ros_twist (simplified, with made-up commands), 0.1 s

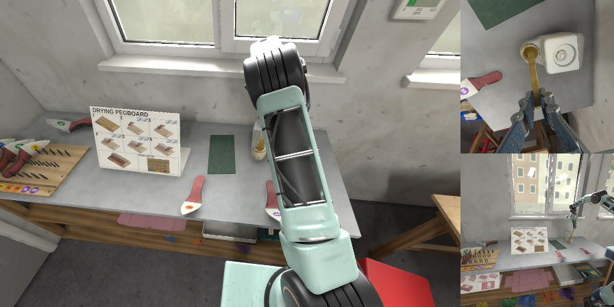R 656 21 248, 0 -27 -96, 100 -3 1, 13. Base. Head 6 49. Camera -2 143 764, 66 7 -75, 10 -99 0

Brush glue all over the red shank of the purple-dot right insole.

twist: {linear: {x: 0.000, y: 0.006, z: 0.009}, angular: {x: -0.05, y: 0.00, z: 0.00}}
gripper: {position: 0.009}
cmd_vel: {linear: {x: 0.000, y: 0.000}, angular: {z: 0.00}}
head: {pan: 0.00, tilt: 0.00}
